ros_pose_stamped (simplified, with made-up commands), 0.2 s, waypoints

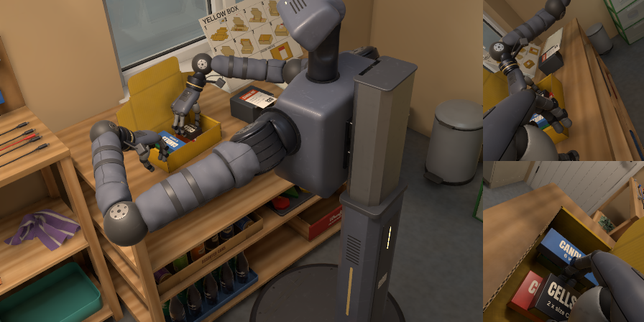R 590 -18 52, 0 0 -100, 4 100 0, 48, tips 15 14 124, 24 77 125, 6 77 125, -10 42 56, -22 41 51. L 443 242 142, 2 -16 -99, -9 98 -17, 30, tips 14 -24 125, 24 -69 125, 7 -69 126, -10 -40 66, -21 -40 60. Base. Camera -571 940 1064, 55 -57 -62, -75 -66 -6
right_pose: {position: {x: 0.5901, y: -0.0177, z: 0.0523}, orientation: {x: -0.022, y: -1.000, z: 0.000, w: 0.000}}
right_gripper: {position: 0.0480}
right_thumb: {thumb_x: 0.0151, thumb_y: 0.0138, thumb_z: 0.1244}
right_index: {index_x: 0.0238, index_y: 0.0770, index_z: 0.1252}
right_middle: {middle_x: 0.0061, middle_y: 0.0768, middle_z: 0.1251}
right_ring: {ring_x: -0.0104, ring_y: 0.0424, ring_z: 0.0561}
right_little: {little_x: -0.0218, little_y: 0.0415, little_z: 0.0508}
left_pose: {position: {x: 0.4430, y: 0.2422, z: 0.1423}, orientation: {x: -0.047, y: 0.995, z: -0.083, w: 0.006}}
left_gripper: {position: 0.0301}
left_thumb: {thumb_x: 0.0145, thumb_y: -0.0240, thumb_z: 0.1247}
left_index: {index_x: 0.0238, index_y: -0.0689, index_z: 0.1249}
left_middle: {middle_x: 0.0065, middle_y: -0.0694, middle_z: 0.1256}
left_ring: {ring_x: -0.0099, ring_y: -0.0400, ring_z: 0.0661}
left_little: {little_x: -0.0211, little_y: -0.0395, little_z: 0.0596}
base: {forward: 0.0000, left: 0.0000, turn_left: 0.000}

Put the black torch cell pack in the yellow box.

right_pose: {position: {x: 0.5903, y: -0.0176, z: 0.0556}, orientation: {x: -0.022, y: -1.000, z: 0.000, w: 0.000}}
right_gripper: {position: 0.0510}
right_thumb: {thumb_x: 0.0152, thumb_y: 0.0124, thumb_z: 0.1244}
right_index: {index_x: 0.0238, index_y: 0.0796, index_z: 0.1254}
right_middle: {middle_x: 0.0061, middle_y: 0.0794, middle_z: 0.1252}
right_ring: {ring_x: -0.0106, ring_y: 0.0426, ring_z: 0.0558}
right_little: {little_x: -0.0214, little_y: 0.0415, little_z: 0.0508}
left_pose: {position: {x: 0.4429, y: 0.2421, z: 0.1424}, orientation: {x: -0.047, y: 0.995, z: -0.083, w: 0.006}}
left_gripper: {position: 0.0300}
left_thumb: {thumb_x: 0.0146, thumb_y: -0.0241, thumb_z: 0.1248}
left_index: {index_x: 0.0238, index_y: -0.0690, index_z: 0.1249}
left_middle: {middle_x: 0.0066, middle_y: -0.0693, middle_z: 0.1256}
left_little: {little_x: -0.0216, little_y: -0.0395, little_z: 0.0588}
